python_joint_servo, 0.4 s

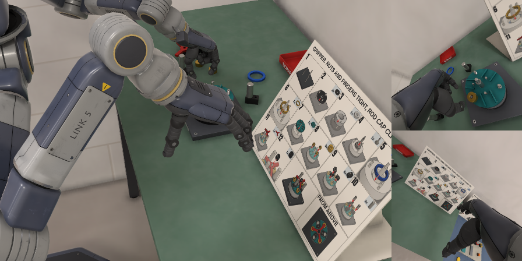R joints 90 71 -50 118 77 -99 15, 375 -380 327, 0 0 -100, 100 0 0, 96, tips 15 -12 123, 21 106 124, 4 106 125, -13 107 122, -28 104 102. L joints 44 51 -85 99 20 -79 58, 526 145 99, 0 -1 -100, -99 -13 0, 20, tips 15 -22 124, 15 -72 125, 6 -43 74, -10 -41 66, -21 -39 59. Torso joints 657. Base. Camera 199 -974 865, 20 74 -64, 96 -28 -2
right.servo_j([1.572, 1.238, -0.867, 2.059, 1.350, -1.720, 0.261])
right.gripper.move(0.096)
right.move_thumb(0.015, -0.012, 0.123)
right.move_index(0.021, 0.106, 0.124)
right.move_middle(0.004, 0.106, 0.125)
right.move_ring(-0.013, 0.107, 0.122)
right.move_little(-0.028, 0.104, 0.102)
left.servo_j([0.761, 0.881, -1.487, 1.729, 0.349, -1.377, 1.020])
left.gripper.move(0.020)
left.move_thumb(0.015, -0.022, 0.124)
left.move_index(0.015, -0.072, 0.125)
left.move_middle(0.006, -0.043, 0.074)
left.move_ring(-0.010, -0.041, 0.066)
left.move_little(-0.021, -0.039, 0.059)
torso.move(0.657)
base.move(0.000, 0.000, 0.000)

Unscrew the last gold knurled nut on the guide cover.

right.servo_j([1.572, 1.238, -0.867, 2.059, 1.351, -1.720, 0.262])
left.servo_j([0.626, 0.862, -1.460, 1.733, 0.269, -1.536, 1.203])
left.move_index(0.015, -0.071, 0.125)
